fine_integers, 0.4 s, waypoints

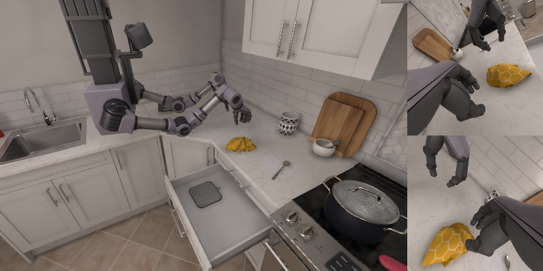R 700 -84 489, -2 2 -100, 84 54 0, 31, tips 15 24 124, 23 70 125, 5 70 125, -13 70 121, -33 71 109. L 699 85 488, 1 0 -100, -70 72 0, 33, tips 15 -23 124, 23 -71 125, 5 -71 125, -13 -71 122, -33 -72 109. Base. Camera 316 -1072 1052, 14 83 -53, 98 -18 -3
69964,-8395,48916,-14900,-27382,-188,3089,1499,2401,12434,2252,6981,12536,500,6998,12533,-1284,7012,12138,-3302,7064,10923,69853,8455,48772,-11760,29055,-16,3288,1509,-2305,12426,2263,-7088,12514,500,-7098,12506,-1291,-7099,12183,-3324,-7173,10925,0,0,0

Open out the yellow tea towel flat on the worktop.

69866,-8485,48701,-14655,-27793,5,3188,1506,2345,12436,2229,6933,12534,500,7057,12552,-1270,7052,12135,-3270,7115,10922,69849,8468,48770,-11761,29054,-20,3310,1540,-2297,12382,2255,-7109,12512,500,-7053,12507,-1300,-7092,12186,-3341,-7151,10924,-1,-7,1
